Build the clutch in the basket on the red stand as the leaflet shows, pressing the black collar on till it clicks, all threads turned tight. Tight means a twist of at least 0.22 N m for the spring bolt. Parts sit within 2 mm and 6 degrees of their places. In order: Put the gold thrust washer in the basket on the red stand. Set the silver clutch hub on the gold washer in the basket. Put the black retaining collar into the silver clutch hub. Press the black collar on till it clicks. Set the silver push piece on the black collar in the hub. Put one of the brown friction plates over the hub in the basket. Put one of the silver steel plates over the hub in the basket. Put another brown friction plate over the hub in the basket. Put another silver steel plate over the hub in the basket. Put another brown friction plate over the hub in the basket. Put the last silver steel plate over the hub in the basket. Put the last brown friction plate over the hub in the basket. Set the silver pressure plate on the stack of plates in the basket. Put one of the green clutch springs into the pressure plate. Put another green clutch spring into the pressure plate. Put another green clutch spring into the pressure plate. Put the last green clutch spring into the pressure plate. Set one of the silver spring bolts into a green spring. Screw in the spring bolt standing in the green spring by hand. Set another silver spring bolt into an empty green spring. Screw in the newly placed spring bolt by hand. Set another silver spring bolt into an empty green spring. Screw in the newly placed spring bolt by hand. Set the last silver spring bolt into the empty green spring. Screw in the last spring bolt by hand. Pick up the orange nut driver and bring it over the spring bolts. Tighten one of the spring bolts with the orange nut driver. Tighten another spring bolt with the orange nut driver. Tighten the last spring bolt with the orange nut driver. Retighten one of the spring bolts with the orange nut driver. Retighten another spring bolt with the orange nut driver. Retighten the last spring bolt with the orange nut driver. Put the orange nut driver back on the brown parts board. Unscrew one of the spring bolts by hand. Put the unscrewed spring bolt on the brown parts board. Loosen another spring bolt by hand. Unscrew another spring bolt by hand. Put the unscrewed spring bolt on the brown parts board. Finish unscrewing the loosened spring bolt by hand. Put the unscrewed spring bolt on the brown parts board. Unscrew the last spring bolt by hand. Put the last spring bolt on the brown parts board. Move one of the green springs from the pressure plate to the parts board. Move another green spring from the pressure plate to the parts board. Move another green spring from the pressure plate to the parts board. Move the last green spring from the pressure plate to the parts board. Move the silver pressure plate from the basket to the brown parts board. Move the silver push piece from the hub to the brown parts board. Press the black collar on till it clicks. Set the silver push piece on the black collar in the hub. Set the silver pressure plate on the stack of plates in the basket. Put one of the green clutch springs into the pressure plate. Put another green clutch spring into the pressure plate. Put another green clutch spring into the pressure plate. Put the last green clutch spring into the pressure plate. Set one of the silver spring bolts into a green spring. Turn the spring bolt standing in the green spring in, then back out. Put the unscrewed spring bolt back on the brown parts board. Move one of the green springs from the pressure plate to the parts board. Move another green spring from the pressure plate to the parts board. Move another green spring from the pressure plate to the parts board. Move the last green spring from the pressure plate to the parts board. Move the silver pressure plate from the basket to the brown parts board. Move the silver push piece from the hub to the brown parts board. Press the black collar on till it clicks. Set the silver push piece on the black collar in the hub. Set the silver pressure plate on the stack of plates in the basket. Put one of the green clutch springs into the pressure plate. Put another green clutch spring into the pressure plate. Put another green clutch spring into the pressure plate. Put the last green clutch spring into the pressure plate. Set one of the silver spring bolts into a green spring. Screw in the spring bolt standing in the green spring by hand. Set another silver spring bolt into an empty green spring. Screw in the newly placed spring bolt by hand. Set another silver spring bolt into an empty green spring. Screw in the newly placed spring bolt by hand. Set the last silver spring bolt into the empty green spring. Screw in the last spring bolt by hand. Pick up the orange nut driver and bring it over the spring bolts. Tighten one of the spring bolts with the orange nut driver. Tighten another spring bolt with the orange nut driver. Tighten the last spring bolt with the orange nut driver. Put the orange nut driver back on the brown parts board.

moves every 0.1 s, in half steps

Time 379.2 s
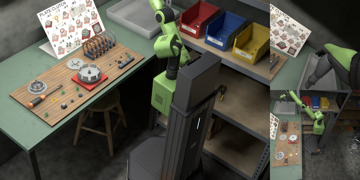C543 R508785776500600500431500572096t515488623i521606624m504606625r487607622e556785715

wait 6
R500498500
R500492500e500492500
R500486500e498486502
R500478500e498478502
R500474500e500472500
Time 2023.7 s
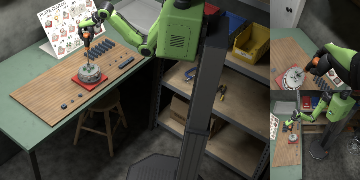C543 R450786658499600504407497537022t516526625i524564626m506562625r490543556e529784642

hold
hold
hold
R502506500498504500500
R502506502496508502500
R502506502492512502500
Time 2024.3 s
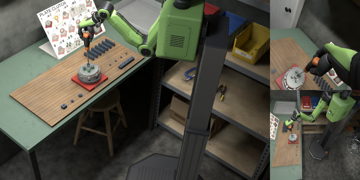C543 R450786658498600503408497540022t516526625i524564626m506562625r490543556e530784643

R502506502490514503500
R502506504490516505500
R502506504490516505500
R502506504490516505500
R502506502490516505500
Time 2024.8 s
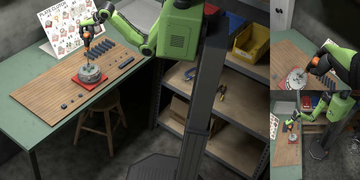C543 R450786659494600495414497552022t516526625i524564626m506562625r490543556e531784644

R502506502490518505500t502520494i498487496m500495499
R502506502488518507500
R502506502490516507500
R502506502490516507500
R502506502490516507500
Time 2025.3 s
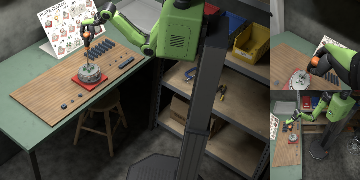C543 R450786659487598488423497564022t515526625i524564626m507562625r490543556e533785645

R502506502490516507500
R502506502490516509500
R502506500488516509500
R502506500488516509500
R502506500490514509500
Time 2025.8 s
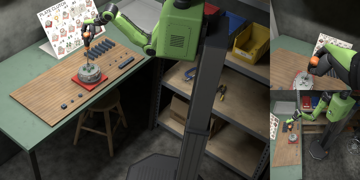C543 R450786659478596482433498574022t515526624i524565626m507562625r490543556e537786645

R502506500492512508500
R502504500494510506500
R500504500498504502500
R498504498502498498500
R498504498504494496500
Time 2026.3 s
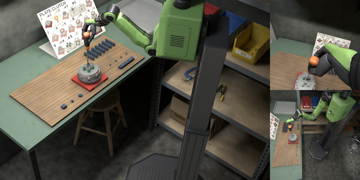C543 R451786660473594480437498577022t515526624i524565626m507562625r490543556e538786646

R498504498506492494500
R498504498506492494500
R498502498504494494500
R498494498
R498484498
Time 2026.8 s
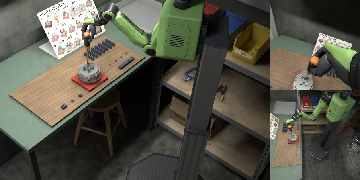C543 R451786660479596482432498574022t515526624i524565626m507563625r490543556e536785645

R498474498
R496470498
R488476497500498498500
R476486493500494496500
R467496492500490494500
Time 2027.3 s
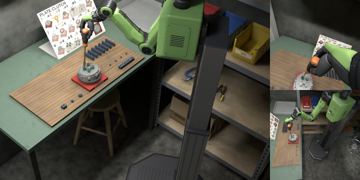C543 R448780659480596482431499572022t515526624i524565626m507563626r490543556e530783645

R465500492500490494500
R470500494500492496500
R478500493500492498500
R488498495
hold
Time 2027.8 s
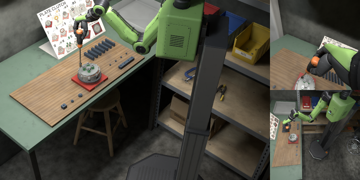C543 R441780657485597481426502567022t515526624i524565626m507563626r490543556e523781643

hold
hold
hold
hold
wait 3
R502500500502496498500
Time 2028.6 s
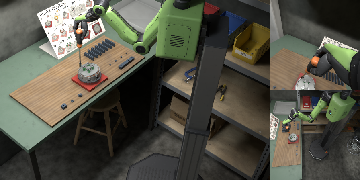C543 R441780657485597481426502567022t515526624i524565626m507563626r490543556e523781643

R502500502504494496500
R502500504506492494500
R500500506506492494500
R500502504506492494500
R502502504504492494500
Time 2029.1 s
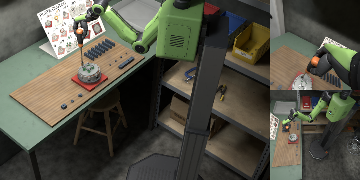C543 R442781658491598485422502563022t515526624i524565626m507563626r490543556e522780644

Rt504519495m499493497
hold
R500498500500500500500
hold
hold
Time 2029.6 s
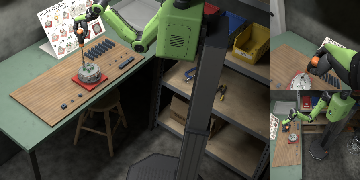C543 R442781659493599486421503561022t516526625i524565626m506562625r490543556e521780644

hold
R500504500
R500506500
R500508500
R500508500
hold
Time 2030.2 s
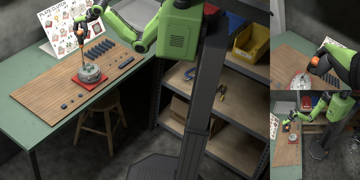C543 R442782659493599486421503561022t516526625i524565626m506562625r490543556e522780644

Rt502519495
hold
hold
hold
R500502500
R500504498
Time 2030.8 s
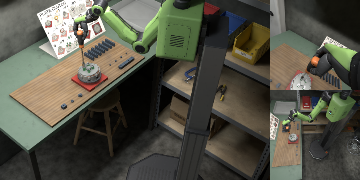C543 R442783659493599486421503561022t515526625i524565626m506562625r490543556e522780644

R500506498
hold
R502502500
hold
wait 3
Rt503528490i497482493m500489495
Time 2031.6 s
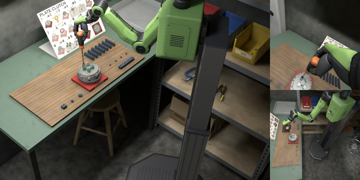C543 R442784659493599486421503561022t515526625i524565626m506562625r490543556e523781644

Rt504537485i496478491m500485493
R500498498502496500500i497477491
R500498498506492502500t505537484m499485493
R498498498506490502500
R498498498508488500500
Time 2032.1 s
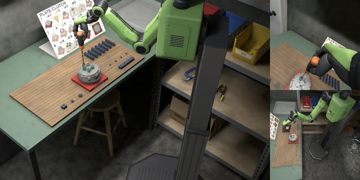C543 R442784659493599488419501558021t515527624i526564626m507562625r490543556e523781643

R498498498508488498500
R498500496508488498500
R498500496508488498500
R500500496508486498500
R500500496508486496500i494476491
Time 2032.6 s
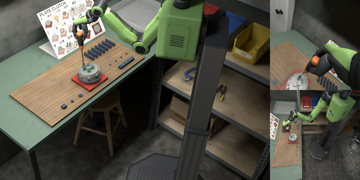C543 R442784658496600494413500549021t518527624i526565626m507561625r490543556e523781643

R498500496508486496500
R498500498508486496500
R500500498508486498500
R500500498508488498500t500536485i496475490
R500500498508488498500
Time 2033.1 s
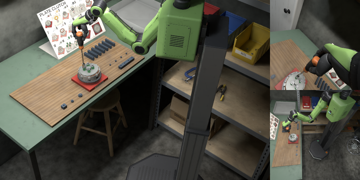C543 R442784658500600500408500539021t519527624i523566626m506561625r490543556e522780642

R500500498508486496500
R500500498508486496500t498536485
R500500498508486498500
R500500498508486498500
R500500498508486498500t495536484
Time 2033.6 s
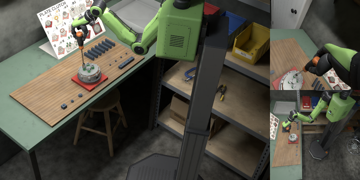C543 R442784658502600507404500528021t521527624i522566626m506560625r490543556e521780641

R500502498508486498500
R500502498508486498500
R500502496508486498500t493536485m499488494
R500502496508486498500
R500502498508486498500t490535485
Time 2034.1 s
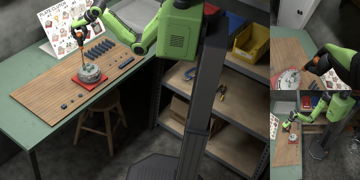C543 R441783657502599513402500518020t522528624i521566626m505560625r490543556e521780640

R502502498510486497500
R502500498510486499500t497536485i498476491m500485492
R502500498508488500500t503536485i498479492m500484491
R502500500506490498500t507536485m500483491
R502500502504494498500t509537485i497482493
